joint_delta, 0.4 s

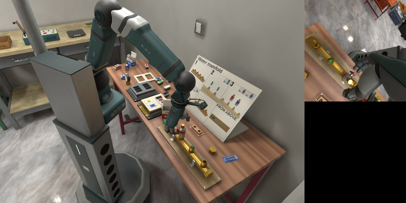R joints 90 17 110 60 116, 84 -442 146, 54 -17 -82, -72 42 -56, 61, tips 15 9 124, 21 85 125, 4 85 125. Torso joints 591. Base. Camera -452 -621 721, 67 40 -62, 51 -86 -1

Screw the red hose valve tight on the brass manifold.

R534483514363098499t500500500i500500500 B500500500
